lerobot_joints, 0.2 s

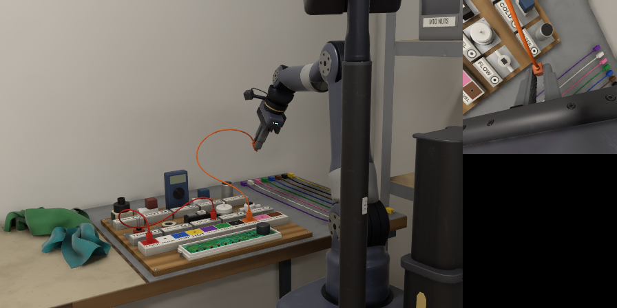R joints 19 17 79 18 62 -92, 548 -101 216, 45 14 -88, 83 -41 37, 13. Torso joints 424. Base. Camera -724 911 547, 79 -57 -22, -59 -81 -3
{"j1.pos": 18.9, "j2.pos": 16.7, "j3.pos": 78.6, "j4.pos": 18.4, "j5.pos": 62.3, "j6.pos": -91.6, "grip.pos": 12, "t1.pos": 424.2, "forward.pos": 0.0, "left.pos": 0.0, "turn_left.pos": 0.0}

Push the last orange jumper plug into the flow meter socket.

{"j1.pos": 21.5, "j2.pos": 11.7, "j3.pos": 87.5, "j4.pos": 25.4, "j5.pos": 60.8, "j6.pos": -87.1, "grip.pos": 0, "t1.pos": 424.2, "forward.pos": 0.0, "left.pos": 0.0, "turn_left.pos": 0.0}
